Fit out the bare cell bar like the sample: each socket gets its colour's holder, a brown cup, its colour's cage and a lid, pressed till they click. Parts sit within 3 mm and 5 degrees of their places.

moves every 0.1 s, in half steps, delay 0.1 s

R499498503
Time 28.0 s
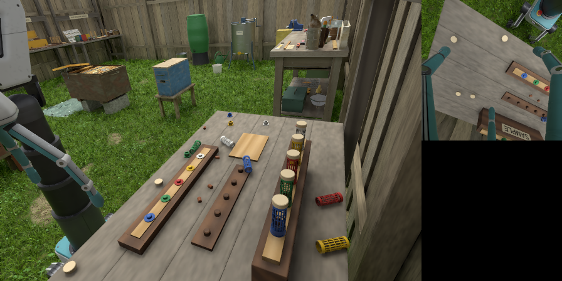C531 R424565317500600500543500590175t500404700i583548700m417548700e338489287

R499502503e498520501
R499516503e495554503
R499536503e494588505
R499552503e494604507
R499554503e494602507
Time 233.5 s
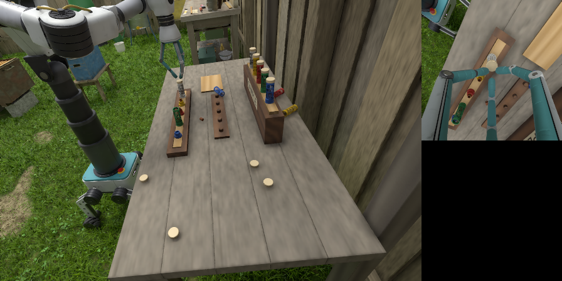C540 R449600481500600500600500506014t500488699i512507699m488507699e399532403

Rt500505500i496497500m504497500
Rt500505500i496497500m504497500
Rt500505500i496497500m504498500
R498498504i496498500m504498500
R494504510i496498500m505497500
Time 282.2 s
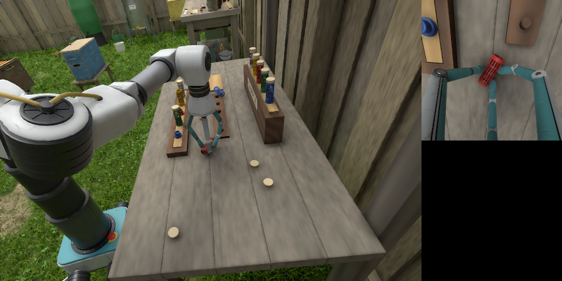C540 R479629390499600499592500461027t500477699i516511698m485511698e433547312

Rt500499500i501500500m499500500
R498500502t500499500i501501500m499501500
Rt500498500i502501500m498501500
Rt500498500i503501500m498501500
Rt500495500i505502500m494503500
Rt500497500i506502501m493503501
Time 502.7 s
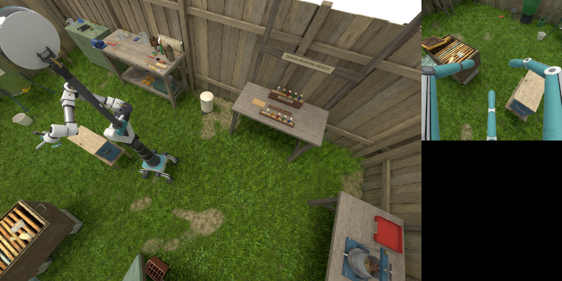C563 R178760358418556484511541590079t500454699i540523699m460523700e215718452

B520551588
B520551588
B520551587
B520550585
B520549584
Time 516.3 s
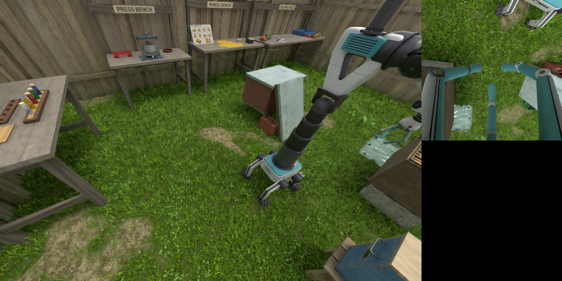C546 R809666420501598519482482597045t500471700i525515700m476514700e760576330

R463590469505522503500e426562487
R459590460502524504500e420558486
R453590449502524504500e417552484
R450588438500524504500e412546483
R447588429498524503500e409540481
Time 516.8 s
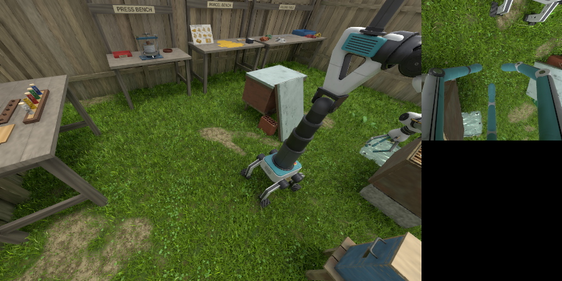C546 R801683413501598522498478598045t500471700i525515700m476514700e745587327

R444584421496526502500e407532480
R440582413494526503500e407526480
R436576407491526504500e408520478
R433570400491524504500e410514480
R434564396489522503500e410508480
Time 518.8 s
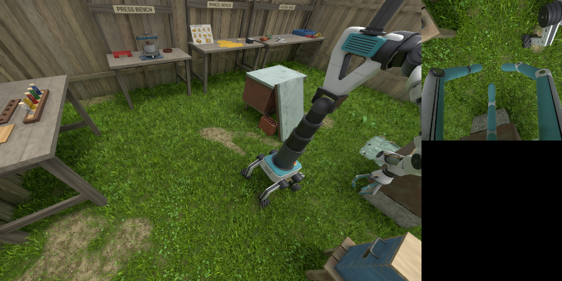C546 R762717353500600500539500592045t500471700i525515700m476514700e698589318

hold
hold
B501500500
B502499501
B502499501
hold
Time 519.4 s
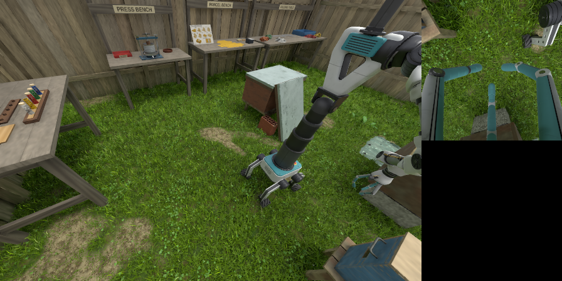C546 R763717353500600500539500592045t500471700i525515700m476514700e699589318

hold
hold
hold
hold
hold
hold
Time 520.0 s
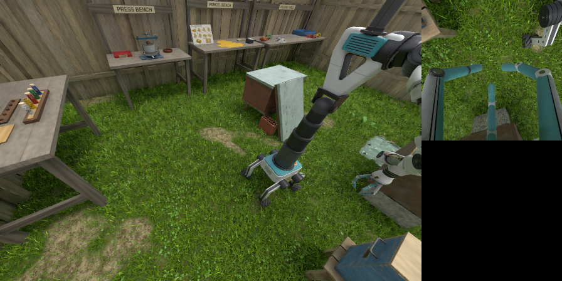C546 R763717353500600500539500592045t500471700i525515700m476514700e699589318

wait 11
R494502518500504500500
R489506538500510500500
R480514577500520500500
R472522611500528500500
R464528639500534500500
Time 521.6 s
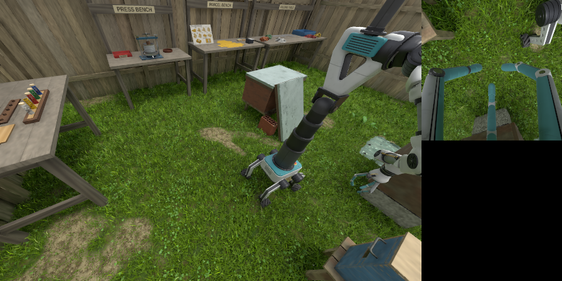C546 R761718359500600500545500589045t500471700i525515700m476514700e695595323

R461532653500538500500
R460532660500540500500
R460534662500540500500
R461532661500540500500
R464530653500538500500
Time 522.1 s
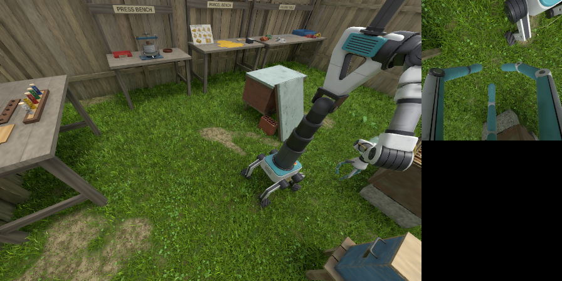C546 R754725388500600500566500575045t500471700i525515700m476514700e687612345

R470524626500532500500
R476518592500522500500
R486510555
R491506527500506500500
hold
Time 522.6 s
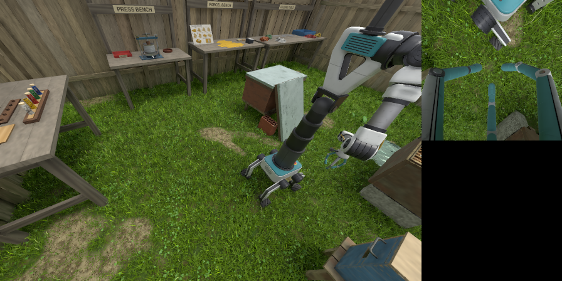C546 R749729409500600500578500563045t500471700i525515700m476514700e683619360

hold
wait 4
R502498501
hold
hold
hold
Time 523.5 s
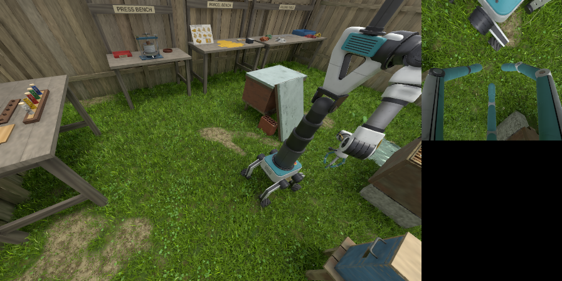C546 R749730409500600500578500562045t500471700i525515700m476514700e683619360

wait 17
B500497501
B501487503
B501473505
B502459508
B502447510
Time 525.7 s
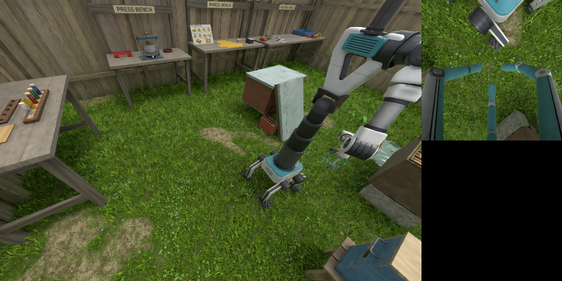C546 R752729405500600500578500563045t500471700i525515700m476514700e688619352

B504440511
B503438512
B503439513
B503443513
B503450511
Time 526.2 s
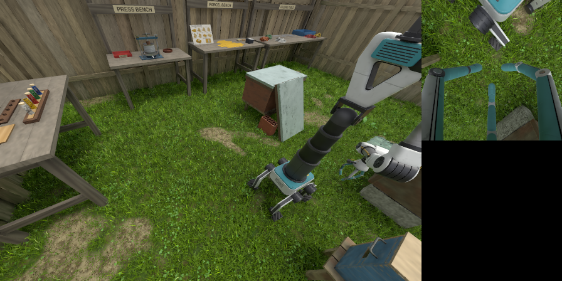C546 R769730378500600501575500566045t500471700i525515700m476514700e707619323

B502460508
B501473506
B500487503
B504496501
B513498501
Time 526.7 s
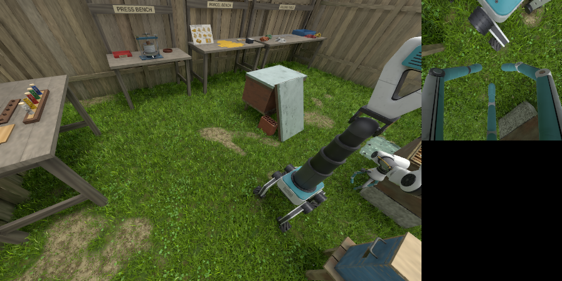C546 R777730366500600501573500568045t500471700i525515700m476514700e714619313

B525496503
B536492505
B547490506
B555488507
B561488508
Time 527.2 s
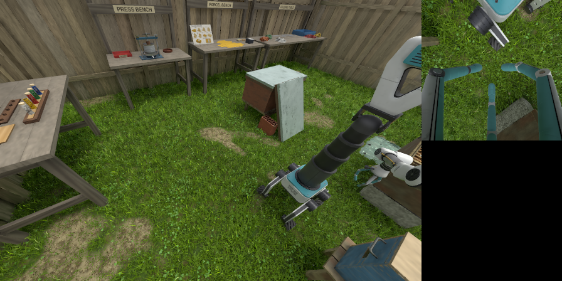C546 R794729373500600500572500569045t500471700i525515700m476514700e736619319

B565488509
B566489509
B565489509
B562490508
B557490507
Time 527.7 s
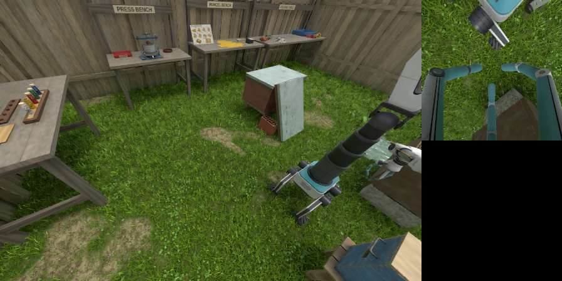C546 R828730386500600500570500571045t500471700i525515700m476514700e771619330

B549491506
B539493505
B528495504
B516497503
hold
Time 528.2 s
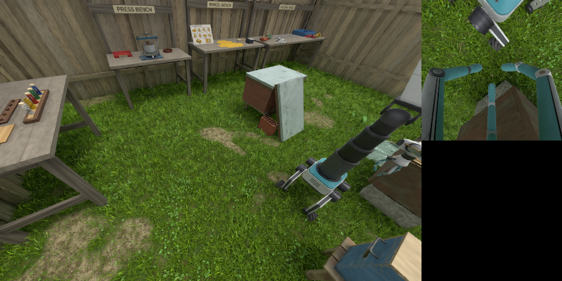C546 R849730395500600500569500573045t500471700i525515700m476514700e790619337

hold
hold
hold
hold
hold
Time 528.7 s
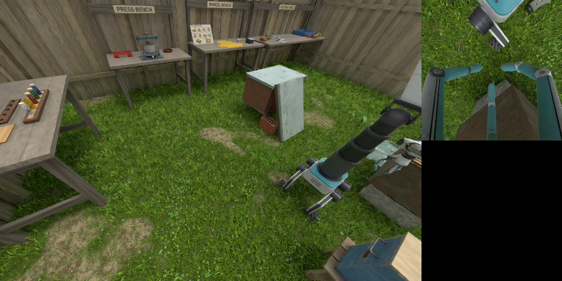C546 R849729395500600500568500573045t500471700i525515700m476514700e790619337

R510500494501502498500t500501500i498499500m501499500
R525502489501506498500t500506498i493496498m507496498
R552504475502510497500t500503500i498499500m502499500
R578508462503516495500t500504499i496497499m504498499
R598510451504520493500t500499501i502501501m498501501
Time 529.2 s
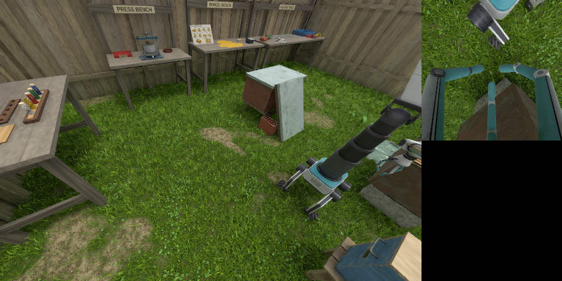C546 R853730393501600501571499571036t500475699i521512699m479512699e793619337

R609512446505524491500
R615512442505524491500
R618512442505524491500
R617510443507524492500
R609510446507524492500
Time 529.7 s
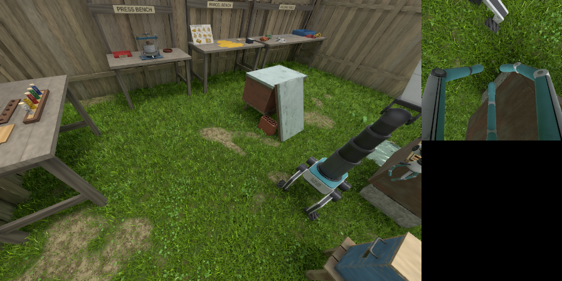C546 R875733383506600504580493559038t500474700i522513700m478512700e803620336

R588508457506518494500
R563504468503514495500
R536502482
hold
hold
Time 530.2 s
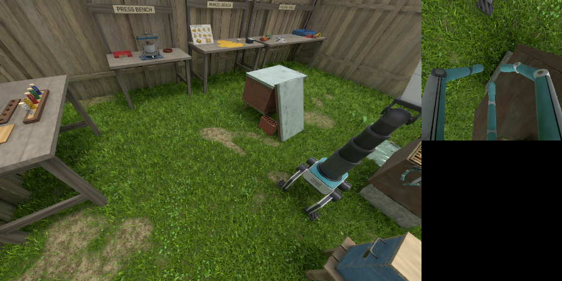C546 R890735375510599506586488550038t500474700i522513700m478513700e809620336

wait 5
R497496501
hold
hold
hold
R499498502
R499500502
R499508502e501508498
R499516502e501518498
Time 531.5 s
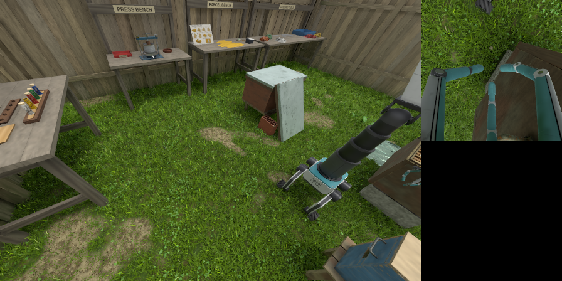C546 R890735375510599506586488549038t500474700i522513700m478513700e809621337

R497524501e502526497
R498532499e502534497
R498542499e502542497
R498552499e504550498
R497560501e504556500
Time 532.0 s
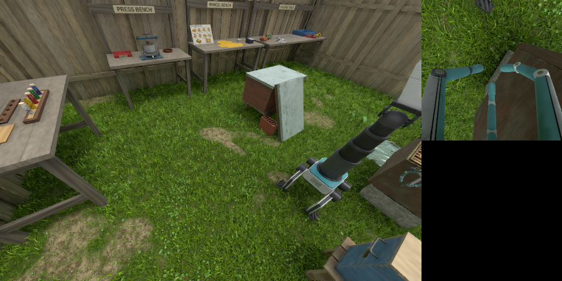C546 R890741375510599506586488549038t500474700i522513700m478513700e809627336

R497566501e505558503
R497566501e505558503
R497564501e503558502
R497558498e503556499
R497556498e504556498
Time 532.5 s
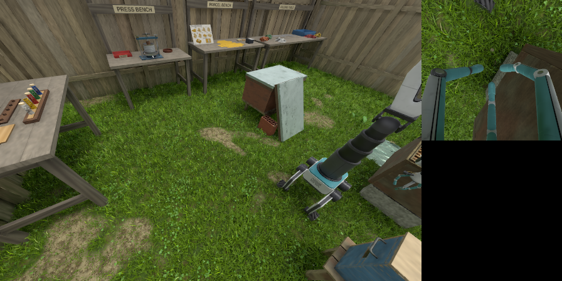C546 R890754375510599506586488549038t500474700i522513700m478513700e810639337

R498554499e504554498
R498556499e505554499
R497554501500500500500e505554499
R497556501e504554500
R497556501e504554500
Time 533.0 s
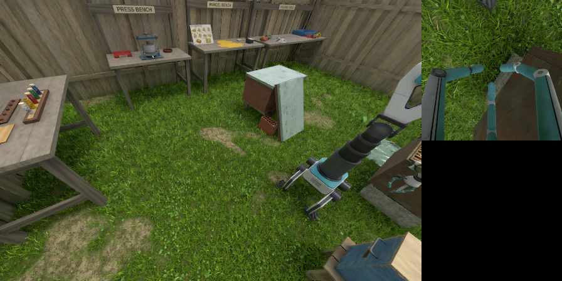C546 R889765375510599506586488549038t500474700i522513700m478513700e810649337

R498554499e504554500
R498554499e504552498
R498552499e504552498
R498552499e504552498
R497556498e505552499
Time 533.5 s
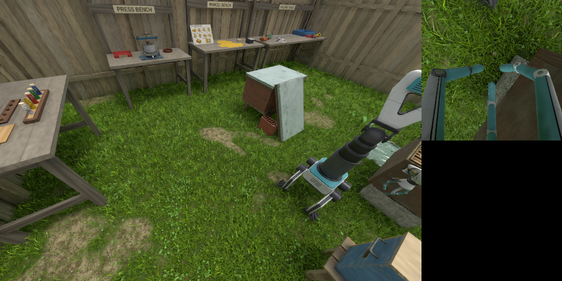C546 R889776375510599506586489549038t500474700i522513700m478513700e810659336

R497556498500500500500e506552501
R497554498e505550499
R497552501e505550499
R496554500e507552500
R498556499e506552501
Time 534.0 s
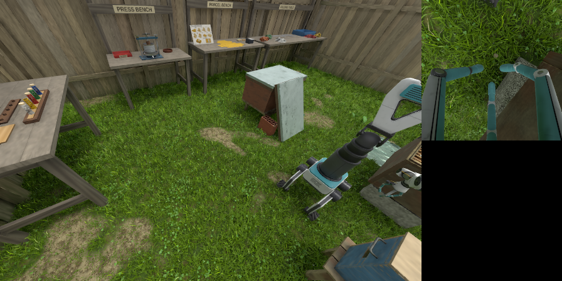C546 R889787375510599506586489549038t500474700i522513700m478513700e811669336

R498556499e506552501
R498554499500500500500e507550500
R497556501e509550501
R498554499e509550501
R498556499e508550502
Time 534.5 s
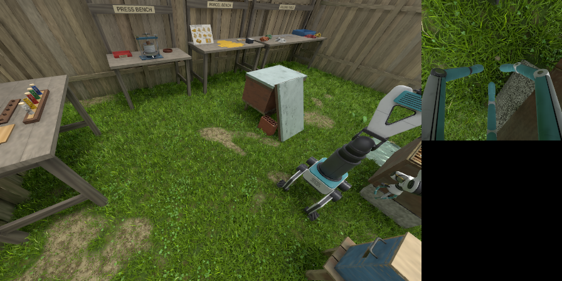C546 R888798374509599506586489549038t500474700i522513700m478513700e812679337

R498554499e506548501
R497550501e507548500
R497554501e509548501
R498552499e509548501
R498556499e510548503
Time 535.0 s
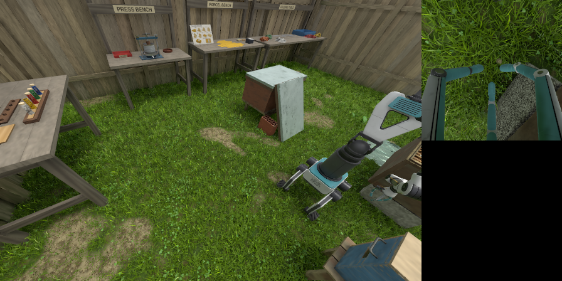C546 R888809374509599506586489549038t500474700i522513700m478513700e812688337

R500552500e510548503
R500554500e510548503
R502552501e510548503
R502554501e510548503
R502554501e512548503
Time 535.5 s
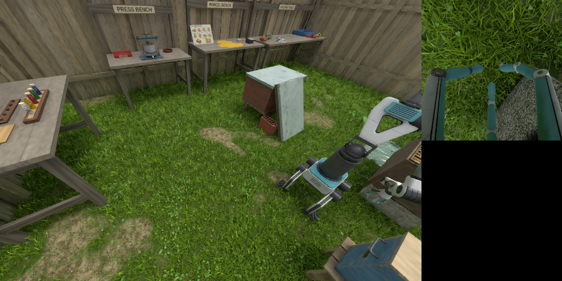C546 R888820374509599506586489549038t500474700i522513700m478513700e814697337

R502552501e511548502
R502550501e511546502
R503546502e509544501
R504540505e510540499
R504532505501500498500e507532500
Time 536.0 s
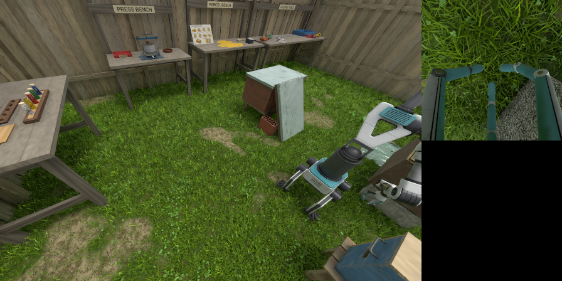C546 R889830374509599506586489549038t500474700i522513700m478513700e815706337

R502522504e507524500
R503512502e504514500
R503506502501500498500e506508501
Re504504500
hold
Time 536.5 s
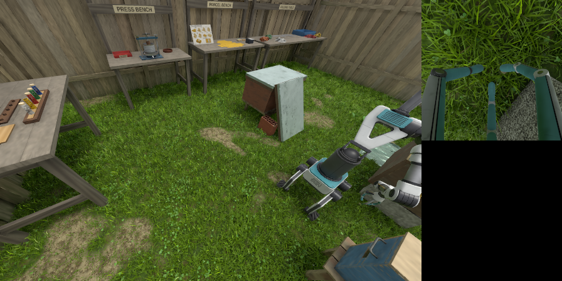C546 R890834375510599506586488549038t500474700i522513700m478513700e816709337

hold
hold
hold
R502504501
R509510505
R519522511
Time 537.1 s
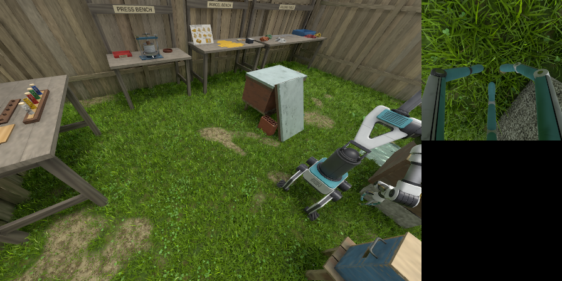C546 R891835375510599506586488549038t500474700i522513700m478512700e816709338

R530534516498500499500
R538546518
R546552520
R546554520
R543550521
